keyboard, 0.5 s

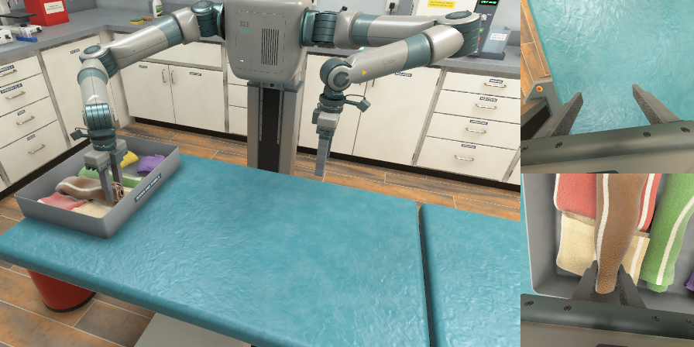R -443 664 850, -2 100 -6, 31 6 95, 35. L 197 526 844, -1 100 -3, -32 -3 -95, 100. Base. Camera 724, 1 56 83, 100 -3 0

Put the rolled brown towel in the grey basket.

R> d3 f6 s2 k1 j1 x1
